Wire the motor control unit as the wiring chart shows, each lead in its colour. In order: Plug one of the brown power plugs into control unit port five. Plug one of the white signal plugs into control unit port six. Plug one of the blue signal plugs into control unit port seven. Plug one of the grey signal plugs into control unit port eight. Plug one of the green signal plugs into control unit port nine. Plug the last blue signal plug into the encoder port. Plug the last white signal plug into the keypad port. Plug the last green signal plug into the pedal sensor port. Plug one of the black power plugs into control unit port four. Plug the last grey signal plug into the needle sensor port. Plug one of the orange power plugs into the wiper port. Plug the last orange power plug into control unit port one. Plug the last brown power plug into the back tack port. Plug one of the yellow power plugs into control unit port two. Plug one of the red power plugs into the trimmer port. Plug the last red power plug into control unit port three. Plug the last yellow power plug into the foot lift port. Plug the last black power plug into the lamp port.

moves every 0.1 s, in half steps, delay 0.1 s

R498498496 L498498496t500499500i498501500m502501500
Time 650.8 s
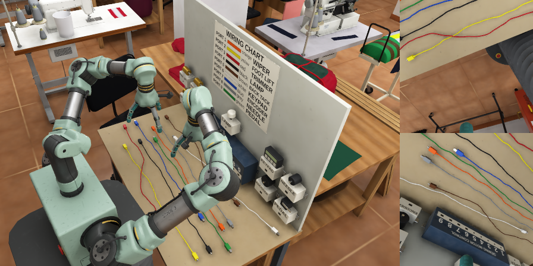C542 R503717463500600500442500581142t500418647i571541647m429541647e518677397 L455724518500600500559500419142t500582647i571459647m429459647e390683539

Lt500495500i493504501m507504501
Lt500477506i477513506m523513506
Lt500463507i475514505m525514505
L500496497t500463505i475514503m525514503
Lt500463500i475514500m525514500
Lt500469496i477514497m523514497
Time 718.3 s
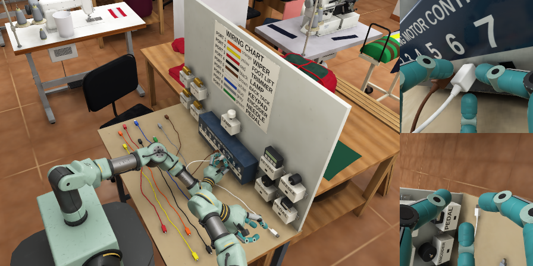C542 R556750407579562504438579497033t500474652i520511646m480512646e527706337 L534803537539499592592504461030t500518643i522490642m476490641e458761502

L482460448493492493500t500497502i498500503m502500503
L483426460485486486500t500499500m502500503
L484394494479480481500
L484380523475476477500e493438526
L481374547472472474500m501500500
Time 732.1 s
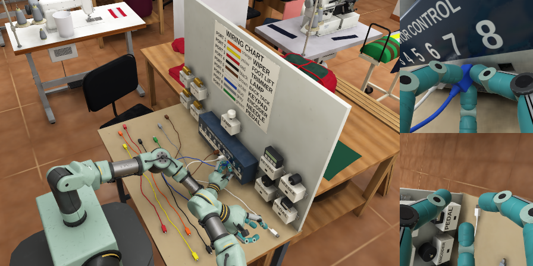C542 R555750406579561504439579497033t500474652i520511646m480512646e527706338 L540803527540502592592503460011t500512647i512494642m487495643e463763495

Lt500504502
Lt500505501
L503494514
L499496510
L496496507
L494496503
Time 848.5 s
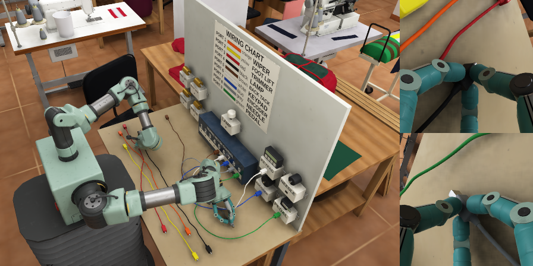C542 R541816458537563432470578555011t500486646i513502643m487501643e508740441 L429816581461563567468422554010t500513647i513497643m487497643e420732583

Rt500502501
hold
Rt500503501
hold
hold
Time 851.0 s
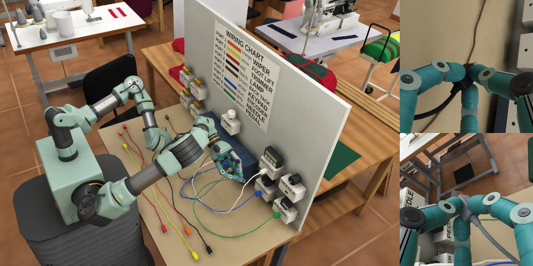C542 R545746460558538428442581495010t500487648i513503644m487502644e495695439 L469797567516559579501420560010t500513647i513497643m487497643e430727573

R562522445468466508500 L576482462506534497500
R564536445468466508500 L578482460506534497500
R566544441471466508500 L576482459506534497500
R564548442471464508500e547598402 L573486456507534498500e512554492
R563548441471464508500 L573486453506534500500
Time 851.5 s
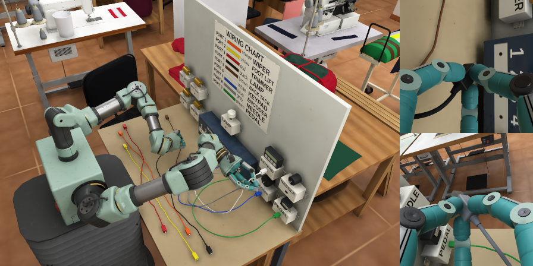C542 R558750451571527435441573466010t500487648i513503644m487502644e503705426 L484794560534556576513418555010t500513647i513497643m487497643e433732571

R559544443471464508500 L570486451504534501500
R556538443472464507500 L569486449503534500500
R553532443472462507500 L566488446501534501500
R549526444472462507500 L564490442503534503500
R543522447473460508500 L560492438502534504500
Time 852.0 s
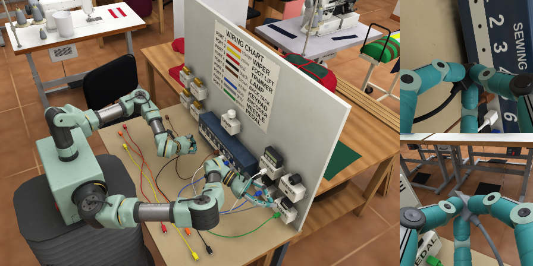C542 R572760439584521450449560438010t500487648i513503644m487502644e508725403 L500792550551554567526416548010t500513647i513497643m487497643e436741568

R541516450473460508500 L558492434502534504500
R536510452473460508500 L555494431502534507500
R535506453473460508500 L552494429500534508500
R532502453476460508500e464510415 L551494427500534508500
R531502455478460509500e460516414 L550496429500532508500
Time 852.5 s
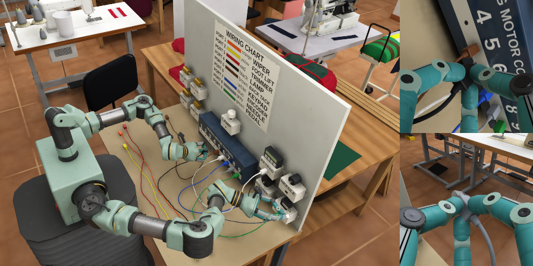C542 R582764429594519471466543417010t500487648i513503644m487502644e503729383 L514791535562556554541417539010t500513647i513497643m487497643e440744562

R525500461479464508500e462518424 L543496436499528507500
R520498467483472506500e471518446 L533496449500522506500
R509498481489482503500 L520496469
hold
hold
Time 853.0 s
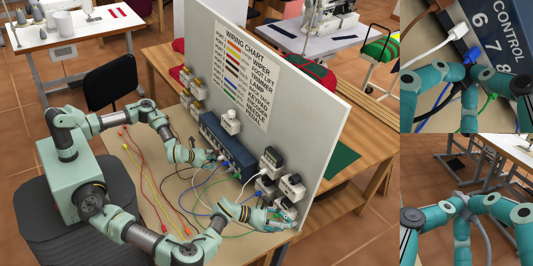C542 R587765421597522491485529406010t500487648i513503644m487502644e496732368 L523791522568560542552420530010t500513647i513497643m487497643e444744555

L496496502499502499500
R497496500
hold
L496498499500500500500
hold
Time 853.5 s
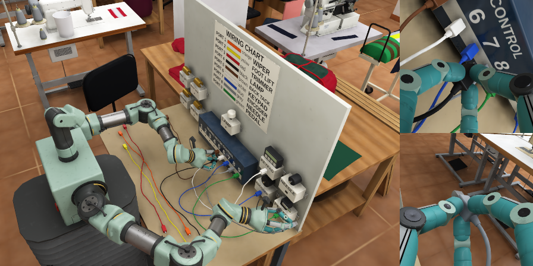C542 R587765421597522492486529405010t500487648i513503644m487502644e496732368 L524791522569560541552420529010t500513647i513497643m487497643e444744556

L497498500
R497494503
hold
hold
hold
B500501500
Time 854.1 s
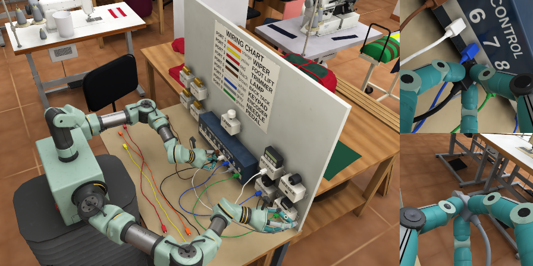C542 R588765421597522492486529405010t500487648i513503644m487502644e496732368 L524791522569560541552420529010t500513647i513497643m487497643e444744556

B500509500
B500524500
B500540500
B500551500
B500555500
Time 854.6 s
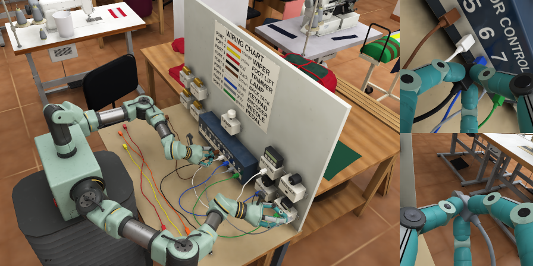C542 R581765433597522492486529405010t500487648i513503644m487502644e489732380 L517791534569560541552420529010t500513647i513497643m487497643e437744569

B500552499
B500542499
B500527500
hold
hold
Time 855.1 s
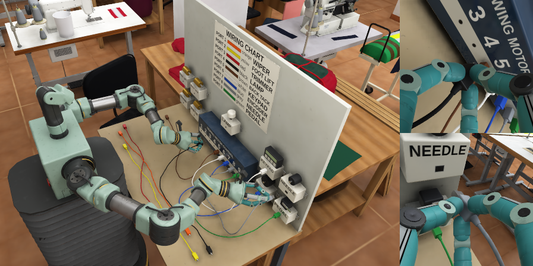C542 R571764450597521492485528405010t500487648i513503644m487502644e479732395 L507791551569560541552420530010t500513647i513497643m487497643e429744583

hold
hold
hold
R492490509
hold
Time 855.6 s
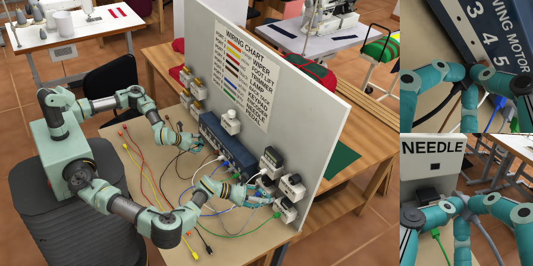C542 R572765448597522492486529405010t500487648i513503644m487502644e480732395 L508791549569560541552420529010t500513647i513497643m487497643e428744583

hold
hold
hold
hold
hold
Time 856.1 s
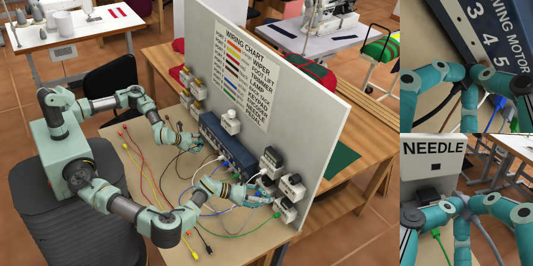C542 R572765448597522492485529405010t500487648i513503644m487502644e479732395 L508791549569560541552420529010t500513647i513497643m487497643e428744583

R505490507493500496500 L505492507500500497500
R515486511486500492500 L516490512
R525484515477500487500 L529496521
R528486520470500483500 L539508528501502501500
R519496515467500480500 L536526525
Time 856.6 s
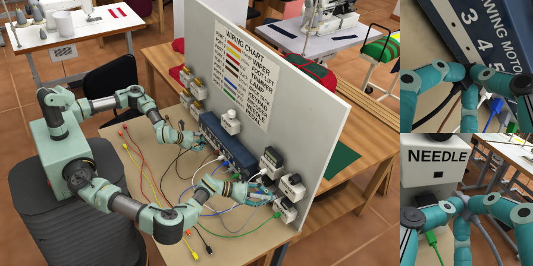C542 R574764450598516490487521403010t500487648i513503644m487502644e481732398 L511790552569559541551419529010t500513647i513497643m487497643e428744583

R508506512465500479500e518530528 L531538520500504503500
R502514507468500481500 L517546511499502501500
R505516507471500484500 L507544504499500499500
R516510512 L500538500499498499500
R522504518490500493500 L497528500
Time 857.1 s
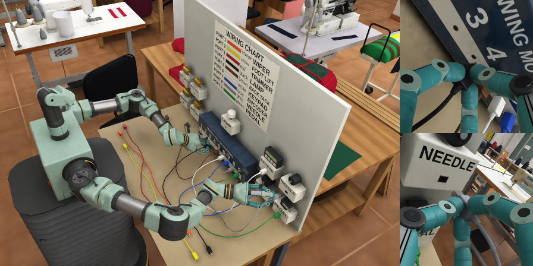C542 R577765452599501488488500401010t500487648i513503644m487502644e485736403 L517799555569560540553420529010t500513647i513497643m487497643e428750582

R519498515
L497506500
L497498500
R497496500
hold
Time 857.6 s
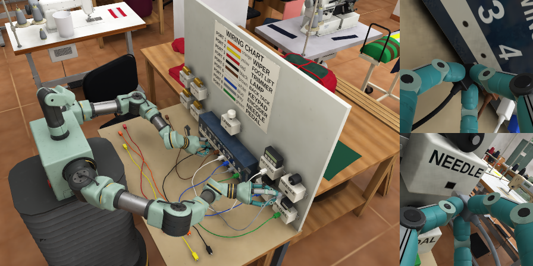C542 R581766454599499488488498401010t500487648i513503644m487502644e487737407 L517802555569560541552420529010t500513647i513497643m487497643e429752581

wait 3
L496496502
hold
L496496502
hold
hold
R506496503496498499500 L506496505500498500500
R513496507493498499500 L514494508
